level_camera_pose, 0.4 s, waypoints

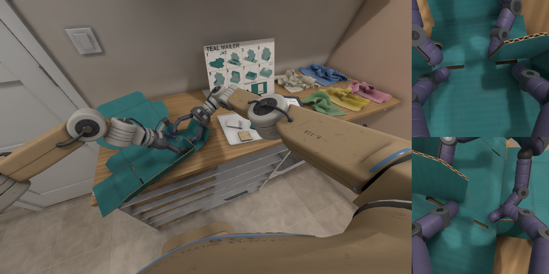R -102 434 382, -70 49 -52, -71 -49 50, 52, tips 0 -34 146, 0 35 147. L -114 454 358, 51 75 43, 65 0 -76, 74, tips 0 46 146, 0 -45 147. Base. Camera 482, 0 76 65, 100 0 0
R475609346430549448429451550052t500500500i500500500 L471614339551575543565500424074t500500500i500500500 B500500500

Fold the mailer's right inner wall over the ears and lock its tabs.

R474610345429549449429451551042t500505499i500492498 L471614339551575543565500424075
